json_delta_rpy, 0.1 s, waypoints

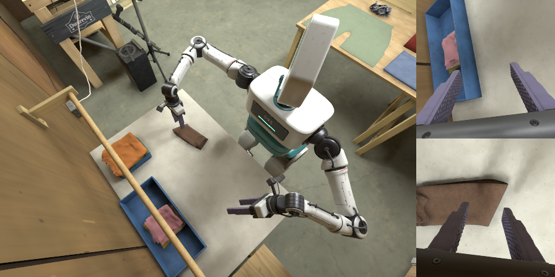R 398 -385 77, 7 14 -99, 1 -99 -14, 54. L 471 175 205, 51 -48 -71, -80 3 -60, 79. Base. Camera 611 214 1152, -24 -35 -91, -78 62 -4

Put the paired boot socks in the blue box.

{"right": {"position": {"x": 0.1, "y": -1.0, "z": -29.1}, "rotation": {"roll": -0.3, "pitch": 0.2, "yaw": -0.7}}, "left": {"position": {"x": 0.3, "y": -0.6, "z": -0.2}, "rotation": {"roll": 0.3, "pitch": 0.3, "yaw": 0.5}}}
